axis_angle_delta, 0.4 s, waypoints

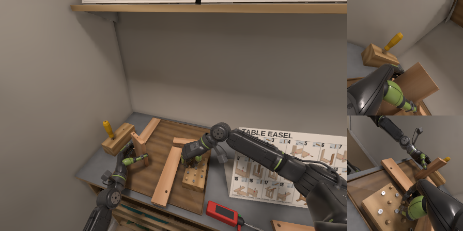R 443 -172 67, 0 0 -100, 18 98 0, 5, tips 15 32 124, 16 61 125, 6 43 74, -10 40 66, -21 39 60. L 557 45 105, 52 -86 0, -86 -52 -1, 86, tips 14 3 125, 21 -98 126, 3 -97 126, -12 -97 122, -28 -96 106. Base. Head -13 38. Camera 107 -20 635, 77 -17 -61, -22 -98 0

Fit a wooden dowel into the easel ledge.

right position: 0.0 0.1 -0.1; rotation: -0.88 -0.45 -0.16 0.1; gripper: 0.1; thumb: 0.0 0.4 0.0; index: 0.0 -0.2 0.0; middle: 0.0 -0.1 0.0; ring: 0.0 0.1 0.0; little: 0.0 0.0 0.0
left position: 0.0 0.0 0.0; gripper: 7.1; thumb: 0.2 -3.3 0.1; index: 0.1 1.6 0.2; middle: 0.1 0.9 0.0; ring: 0.1 0.5 0.0; little: 0.0 0.0 0.0
base: 0.0 0.0 0.0
